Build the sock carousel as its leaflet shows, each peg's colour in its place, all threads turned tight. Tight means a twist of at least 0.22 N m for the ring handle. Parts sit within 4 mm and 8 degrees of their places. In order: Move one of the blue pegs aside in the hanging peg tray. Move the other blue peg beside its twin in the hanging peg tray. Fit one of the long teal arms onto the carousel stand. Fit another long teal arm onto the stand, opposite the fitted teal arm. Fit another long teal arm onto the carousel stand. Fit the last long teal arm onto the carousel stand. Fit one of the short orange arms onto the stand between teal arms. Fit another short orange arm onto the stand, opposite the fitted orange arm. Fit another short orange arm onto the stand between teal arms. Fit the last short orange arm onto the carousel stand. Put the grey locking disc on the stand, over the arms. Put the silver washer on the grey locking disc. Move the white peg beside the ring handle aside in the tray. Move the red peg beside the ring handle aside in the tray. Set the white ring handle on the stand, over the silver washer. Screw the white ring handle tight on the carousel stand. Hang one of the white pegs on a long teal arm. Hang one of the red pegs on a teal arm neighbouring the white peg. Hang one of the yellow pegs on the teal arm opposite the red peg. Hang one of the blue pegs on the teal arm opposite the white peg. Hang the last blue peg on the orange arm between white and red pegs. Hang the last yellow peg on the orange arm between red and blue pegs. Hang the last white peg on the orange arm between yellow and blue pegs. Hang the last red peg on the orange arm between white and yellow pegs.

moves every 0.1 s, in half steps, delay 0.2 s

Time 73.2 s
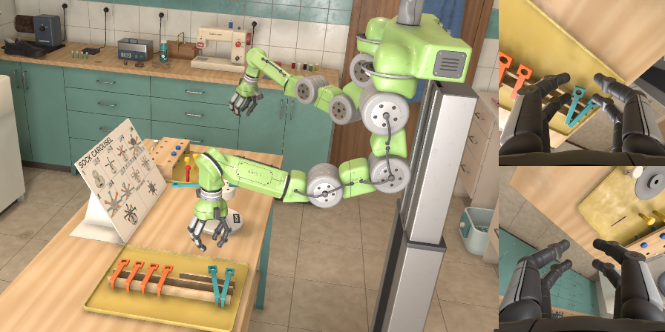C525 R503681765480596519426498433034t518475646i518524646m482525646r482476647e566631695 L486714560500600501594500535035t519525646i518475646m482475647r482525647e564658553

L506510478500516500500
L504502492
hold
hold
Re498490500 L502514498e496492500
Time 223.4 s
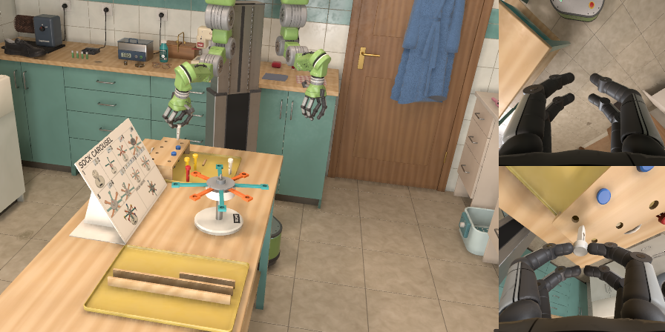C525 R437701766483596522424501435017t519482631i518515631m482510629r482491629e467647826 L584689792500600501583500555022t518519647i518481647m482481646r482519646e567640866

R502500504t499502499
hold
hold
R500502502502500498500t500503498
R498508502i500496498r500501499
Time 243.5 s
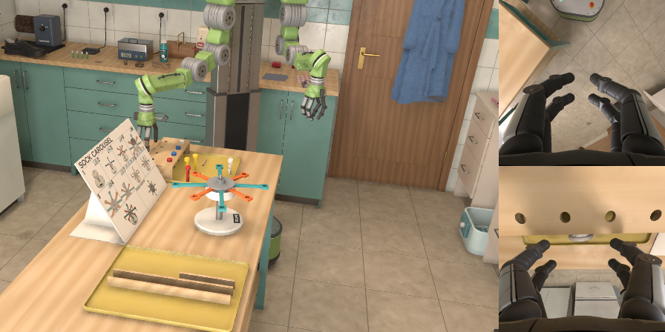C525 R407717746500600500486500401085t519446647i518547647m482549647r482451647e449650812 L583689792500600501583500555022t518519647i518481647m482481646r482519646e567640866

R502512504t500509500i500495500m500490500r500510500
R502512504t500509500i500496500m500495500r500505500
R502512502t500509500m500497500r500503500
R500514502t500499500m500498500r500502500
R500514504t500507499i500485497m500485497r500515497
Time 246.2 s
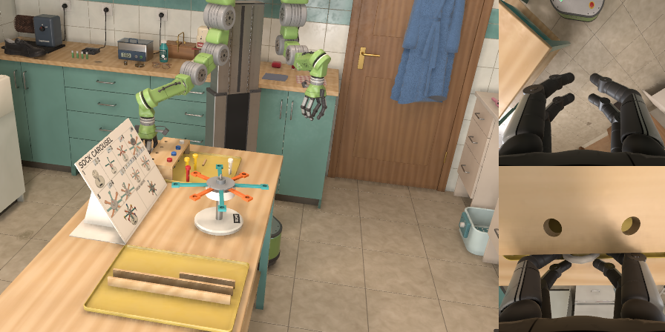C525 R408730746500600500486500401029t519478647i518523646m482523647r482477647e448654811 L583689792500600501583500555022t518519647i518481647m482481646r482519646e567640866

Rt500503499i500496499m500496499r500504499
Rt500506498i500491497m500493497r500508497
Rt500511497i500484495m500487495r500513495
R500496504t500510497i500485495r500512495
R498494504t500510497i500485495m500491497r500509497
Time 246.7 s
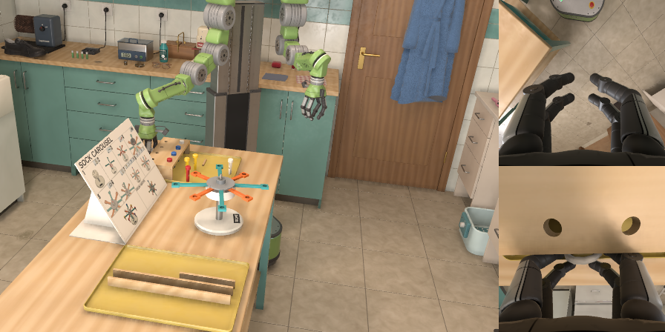C525 R408730746500600500486500401024t518480646i518520646m482516644r482485644e448654811 L583689792500600501583500555022t518519647i518481647m482481646r482519646e567640866

R496492504t500511497i500484495m500495499r500505499
R492488504
R490480504t500510497
R490470502
R494460502
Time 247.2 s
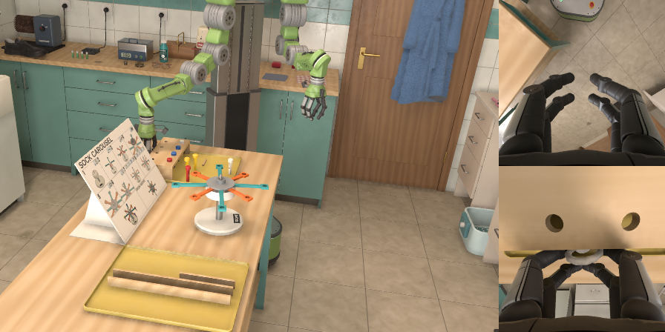C525 R406728746500600500486500401022t518482646i518520646m482507642r482494642e448654811 L583690792500600501583500555022t518519647i518481647m482481646r482519646e567640866

R498450504
R502444504
R502446502
R502454502
R502468504
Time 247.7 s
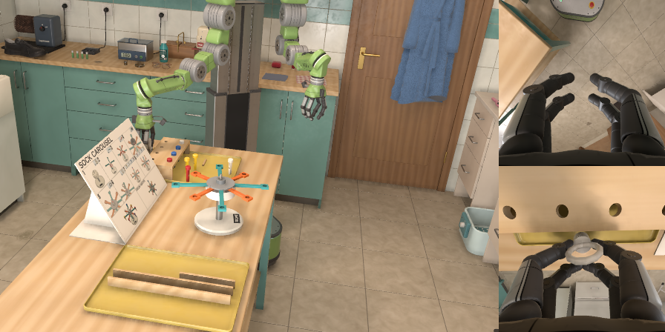C525 R405717746500600499486499401022t518482646i518520646m482507642r482494642e448649811 L583690792500600501583500555022t518519647i518481647m482481646r482519646e567640866

R500480502
R500490502
hold
hold
hold
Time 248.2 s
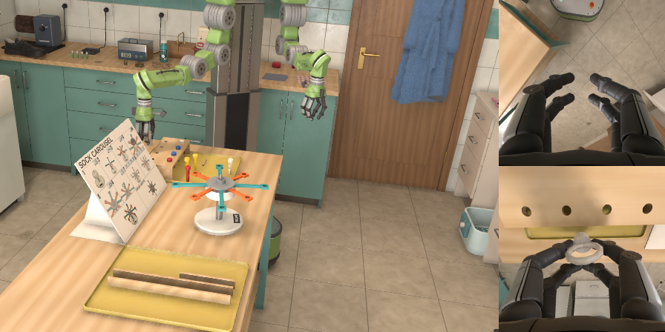C525 R405711746500600500486500401022t518482646i518520646m482507642r482494642e448648811 L583689792500600501583500555022t518519647i518481647m482481646r482519646e567640866

R500486502
R500472502
R500454502
R502442504
R502430504
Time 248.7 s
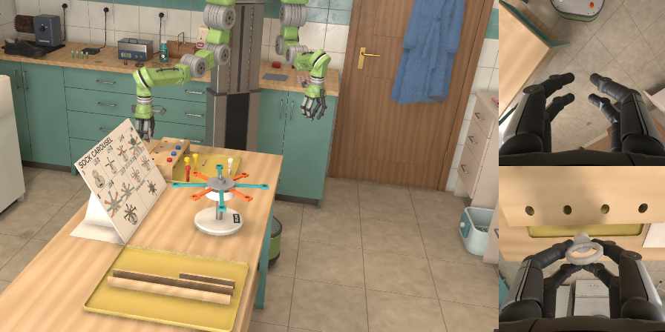C525 R405706746500600500486500401022t518482646i518520646m482507642r482494642e448646811 L583690792500600501583500555022t518519647i518481647m482481646r482519646e567640866

R502426504
R500428502
R500434502
R500448502
R500464502
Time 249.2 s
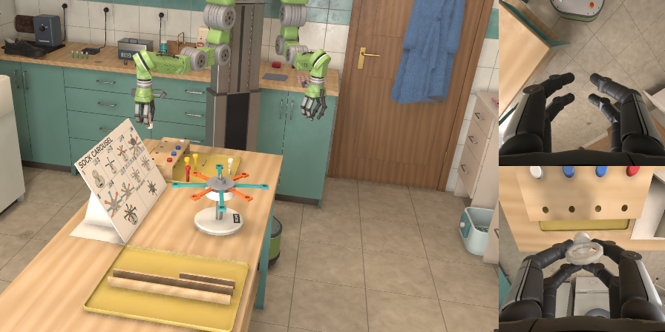C525 R405688746500600499486499401022t518482646i518520646m482507642r482494642e447637811 L583689792500600501583500555022t518519647i518481647m482481646r482519646e567640866

R502484504
hold
R502498504
hold
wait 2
B501502499
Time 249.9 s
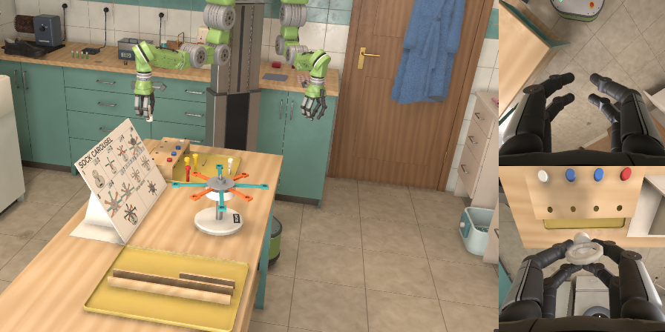C525 R405683746500600500486500401022t518482646i518520646m482507642r482494642e447634810 L583689792500600501583500555022t518519647i518481647m482481646r482519646e567640866

B504506496
B508513492
B513520488
B517528483
B521534479
B525540476
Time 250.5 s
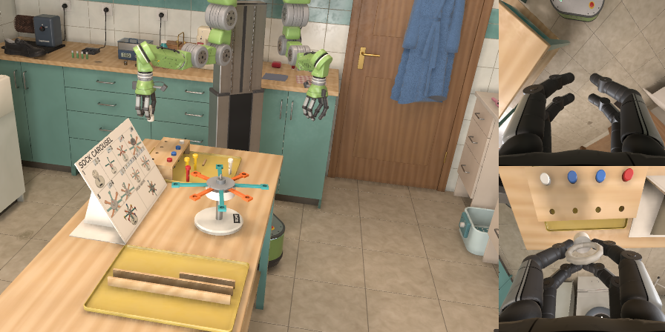C525 R408684749500600500484500401022t518482646i518520646m482507642r482494642e454634812 L587689790500600501585500553022t518519647i518481647m482481646r482519646e576640863

B529545473
B532549470
B535553467
B537556465
B538559463
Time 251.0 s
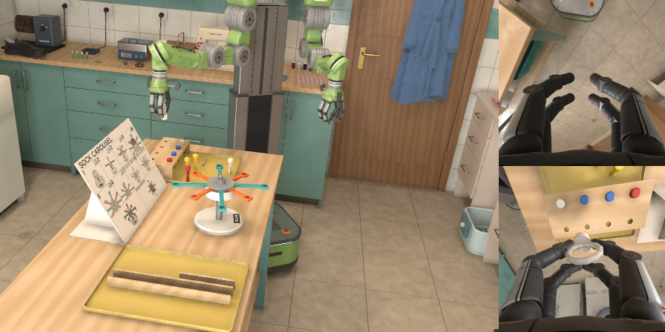C525 R423683756500600500474500403022t518482646i518520646m482507642r482494642e475634814 L605689779500600501590500544022t518519647i518481647m482481646r482519646e601640853

B539560463
B540561462
B541561462
B540560463
B538558464
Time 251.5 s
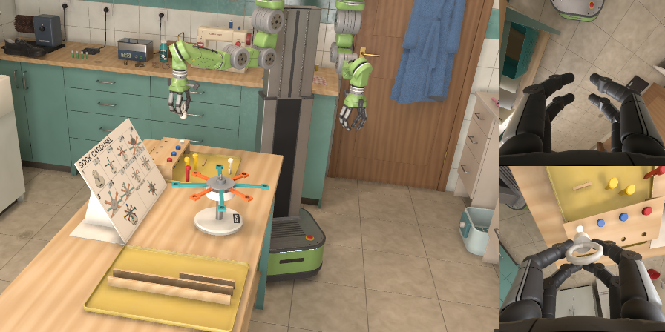C525 R443683764500600500461500408022t518482646i518520646m482507642r482494642e502634815 L626689762500600501595500532022t518519647i518481647m482481646r482519646e633640836

B536556465
B534552467
B531549470
B528544473
B525539476
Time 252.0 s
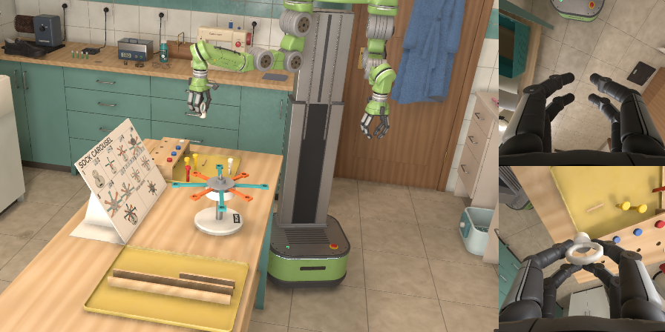C525 R462683769500600500450500414022t518482646i518520646m482507642r482494642e527634812 L644690743500600501598500519022t518519647i518481647m482481646r482519646e659640817

B521533480
B517526484
B512519488
B508513492
hold
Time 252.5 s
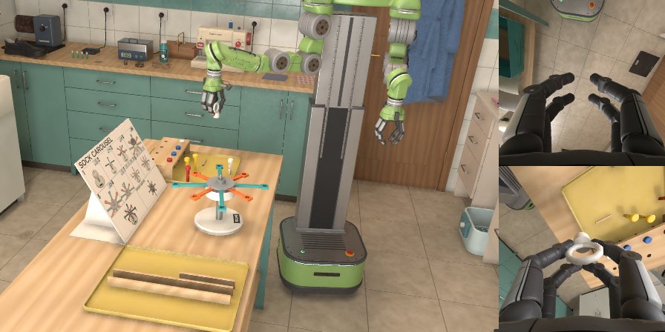C525 R475683770499600500443500418022t518482646i518520646m482507642r482494642e540634809 L654690731500600501599500512022t518519647i518481647m482481646r482519646e673640804

Rt500509497i501485495m500498499r500502499
hold
hold
hold
Ri501484495m500497499
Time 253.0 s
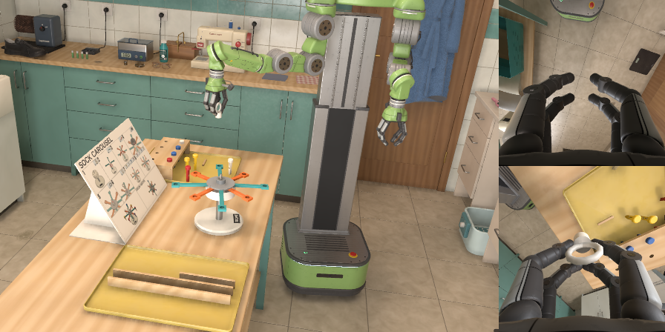C525 R475684771500600500442500418022t518482646i518520646m482507642r482494642e542634809 L654689730500600501599500511022t518519647i518481647m482481646r482519646e674640803

hold
hold
hold
Ri501485495m500498499
Ri501486495r500502499
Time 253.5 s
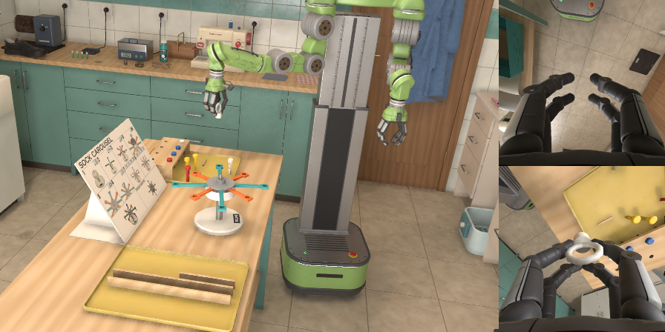C525 R476683771500600500443500418022t518482646i518520646m482507642r482494642e542634809 L655690730500600501599500511022t518519647i518481647m482481646r482519646e674640803

Ri501486495m500499499 B501500499
Rt500508497i501486496r500501500 B504501497
Ri501486495 B510503495
Rt500509497i501485495m500498499r500502499 B516504491
B522505488
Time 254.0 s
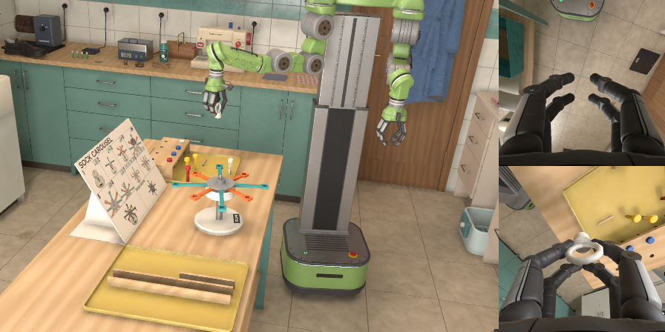C525 R475683771500600500442500419022t518482646i518520646m482507642r482494642e542634807 L654689729500600500599500510022t518519647i518481647m482481646r482519646e674640801

B527507485
B533508482
B537509479
B542510476
Ri501484494m500497499 B545511474
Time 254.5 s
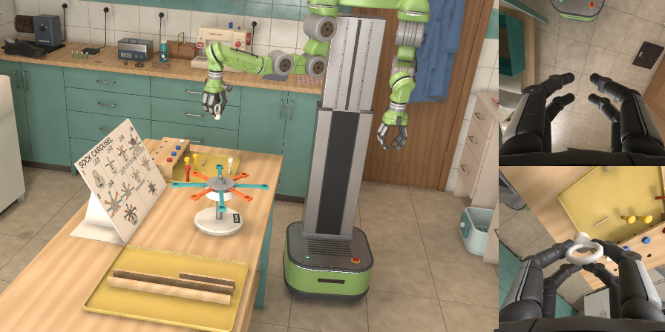C525 R475683765500600500438500422022t518482646i518520646m482507642r482494642e543634798 L651689714500600501600500505022t518519647i518481647m482481646r482519646e674640783

B549511472
B552512470
B556513468
B558513467
B559513467
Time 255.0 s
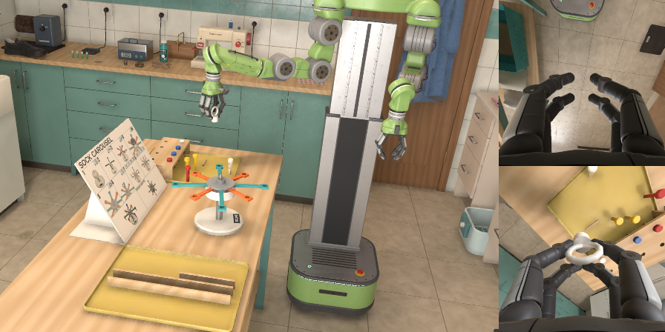C525 R472683756500600500430500429022t518482646i518520646m482507642r482494642e543634781 L642689687500600501600500495022t518519647i518481647m482481646r482519646e673640753

B561514466
B562514465
B562514464
B560513465
B559513466
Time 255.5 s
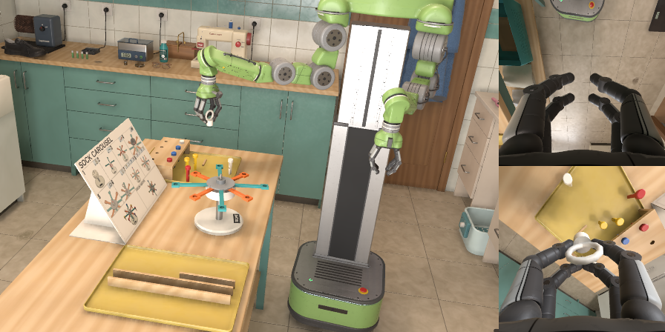C525 R468683745500600500422500438022t518482646i518520646m482507642r482494642e542634760 L628689655500600501598500482022t518519647i518481647m482481646r482519646e666640716

B558513467
B556513468
B554513470
B550512472
B547511474
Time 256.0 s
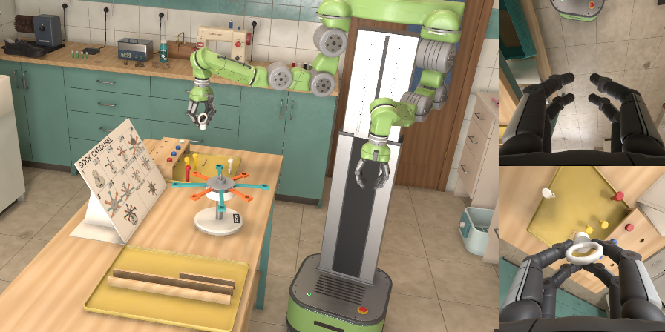C525 R462683735500600500415500448022t518482646i518520646m482507642r482494642e538634741 L610690626500600501595500470022t518519647i518481647m482481646r482519646e656640683

B543510475
B538509478
B533508481
Ri501484495r500503499 B529507484
Ri501484495 B523506486
